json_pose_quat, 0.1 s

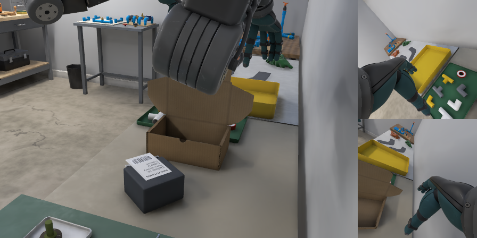R 299 -110 1143, 0 0 -100, 100 0 0, 96, tips 15 -12 123, 21 106 124, 4 106 125, -13 107 122. L 428 283 1156, 0 0 -100, -100 0 0, 96, tips 15 12 123, 21 -106 124, 4 -106 125, -13 -107 122. Base. Camera -474 -487 1330, 71 58 -40, 65 -76 4
{"right": {"position": [0.299, -0.110, 1.143], "rotation": [0.001, -0.707, -0.707, -0.001], "gripper": 0.096, "thumb": [0.015, -0.012, 0.123], "index": [0.021, 0.106, 0.124], "middle": [0.004, 0.106, 0.125], "ring": [-0.013, 0.107, 0.122]}, "left": {"position": [0.428, 0.283, 1.156], "rotation": [0.000, -0.707, 0.707, 0.001], "gripper": 0.096, "thumb": [0.015, 0.012, 0.123], "index": [0.021, -0.106, 0.124], "middle": [0.004, -0.106, 0.125], "ring": [-0.013, -0.107, 0.122]}, "base": [0.000, 0.000, 0.000]}

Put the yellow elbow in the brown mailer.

{"right": {"rotation": [0.000, -0.707, -0.707, 0.000]}, "left": {"rotation": [0.000, -0.707, 0.707, 0.000]}, "base": [0.040, 0.016, -0.108]}
